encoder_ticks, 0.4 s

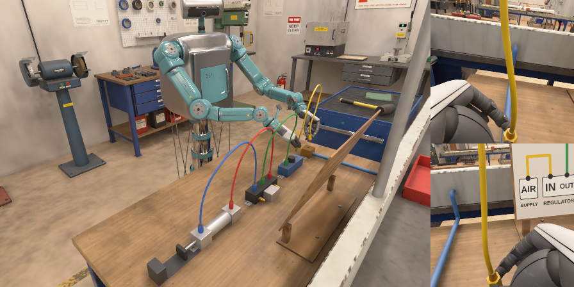R joints 38 -3 -33 64 4 -45 76, 621 14 112, 23 64 -74, 91 -42 -7, 2, tips 14 35 124, 16 60 125, 6 45 63. L joints 34 22 -32 75 31 -39 67, 620 154 112, 26 -67 -70, -90 -43 8, 1, tips 12 -36 124, 21 -60 126, 6 -45 63. Torso joints 414. Base. Camera 1092 -1031 653, -62 65 -44, 73 68 -2
2475,2019,1673,2773,2091,1540,2914,2,14,35,124,16,60,125,6,45,63,2429,2301,1680,2900,2396,1606,2805,1,12,-36,124,21,-60,126,6,-45,63,414,0,0,2048

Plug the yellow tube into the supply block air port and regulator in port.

2488,2019,1659,2754,2085,1546,2940,0,16,44,121,17,52,122,6,45,62,2431,2288,1686,2892,2367,1603,2822,0,17,-46,121,18,-50,122,6,-45,63,415,0,0,2048
